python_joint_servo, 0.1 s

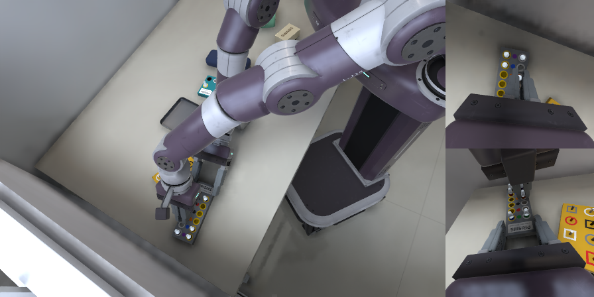R joints -17 59 66 38 -34 -49 -170, 547 53 21, 64 63 -45, 70 -71 0, 60. L joints -16 70 34 27 151 -42 81, 626 106 34, 27 26 -93, 70 -71 1, 10. Torso joints 802. Camera 499 355 722, -5 -48 -87, -91 39 -16
right.servo_j([-0.288, 1.022, 1.155, 0.665, -0.591, -0.850, -2.959])
right.gripper.move(0.060)
left.servo_j([-0.271, 1.217, 0.587, 0.470, 2.636, -0.729, 1.410])
left.gripper.move(0.010)
torso.move(0.802)

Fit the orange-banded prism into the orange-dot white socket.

right.servo_j([-0.290, 1.021, 1.153, 0.669, -0.595, -0.836, -2.959])
right.gripper.move(0.050)
left.servo_j([-0.268, 1.215, 0.588, 0.473, 2.646, -0.722, 1.402])
left.gripper.move(0.021)
